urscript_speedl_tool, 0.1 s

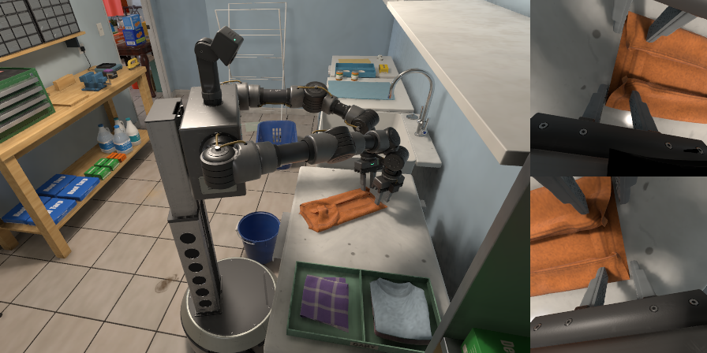R 435 833 965, -6 100 6, 92 3 39, 36. L 401 831 1054, 3 96 -29, -92 -9 -39, 36. Base. Camera 1713, -3 58 81, 100 4 0

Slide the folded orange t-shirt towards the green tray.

speedl(in_tool([-0.001, 0.000, 0.017, 0.00, 0.00, 0.00]), a=5) # right
rq_move(171) # right
speedl(in_tool([-0.002, -0.003, 0.016, 0.00, 0.00, 0.00]), a=5) # left
rq_move(171) # left
set_base([0.000, 0.000, 0.00])
